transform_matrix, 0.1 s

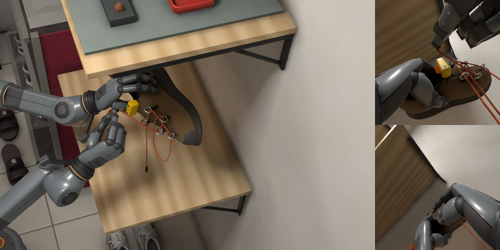R 546 -108 334, 55 78 30, 61 -62 50, 0, tips 14 38 123, 24 53 124, 6 45 63, -14 42 57. L 655 -58 305, 94 -27 -18, -19 0 -98, 58, tips 17 -9 124, 27 -81 125, 6 -85 125, -16 -88 121. Camera 323 -1005 1558, 25 53 -81, 93 -36 5
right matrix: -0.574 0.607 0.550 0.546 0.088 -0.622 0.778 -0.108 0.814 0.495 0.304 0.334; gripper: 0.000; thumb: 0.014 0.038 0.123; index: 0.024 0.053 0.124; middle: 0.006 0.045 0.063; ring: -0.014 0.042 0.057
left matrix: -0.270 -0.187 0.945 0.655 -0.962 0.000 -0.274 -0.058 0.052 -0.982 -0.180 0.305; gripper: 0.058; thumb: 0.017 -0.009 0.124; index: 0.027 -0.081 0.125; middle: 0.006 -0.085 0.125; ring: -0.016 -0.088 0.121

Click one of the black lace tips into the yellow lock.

right matrix: -0.573 0.608 0.549 0.546 0.088 -0.621 0.779 -0.104 0.814 0.495 0.303 0.335; thumb: 0.018 0.051 0.118; index: 0.023 0.039 0.118; ring: -0.013 0.042 0.058
left matrix: -0.270 -0.182 0.946 0.654 -0.961 -0.004 -0.275 -0.058 0.054 -0.983 -0.173 0.306; gripper: 0.043; thumb: 0.023 -0.060 0.108; index: 0.027 -0.054 0.119; middle: 0.006 -0.071 0.122; ring: -0.022 -0.082 0.121
